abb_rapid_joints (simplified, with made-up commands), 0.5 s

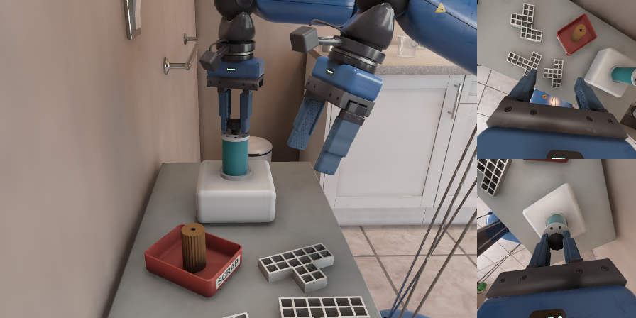R joints -36 39 56 0 -95 128, 542 127 181, 0 0 -100, 100 -3 0, 28. L joints 10 -16 132 -8 -96 -160, 385 299 213, 31 19 -93, 53 -85 0, 76. Torso joints 831. Base. Camera 354 809 428, 23 -88 -41, -97 -26 1
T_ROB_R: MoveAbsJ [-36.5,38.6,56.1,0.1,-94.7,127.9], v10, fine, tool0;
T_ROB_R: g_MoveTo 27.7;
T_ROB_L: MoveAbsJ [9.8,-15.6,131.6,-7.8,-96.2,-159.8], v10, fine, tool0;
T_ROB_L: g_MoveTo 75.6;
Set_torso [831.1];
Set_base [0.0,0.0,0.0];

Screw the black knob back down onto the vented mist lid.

T_ROB_R: MoveAbsJ [-36.5,38.6,56.3,0.1,-95.0,128.6], v10, fine, tool0;
T_ROB_R: g_MoveTo 39.7;
T_ROB_L: MoveAbsJ [9.8,-15.6,131.6,-7.8,-96.2,-159.9], v10, fine, tool0;
Set_base [0.1,0.0,0.0];
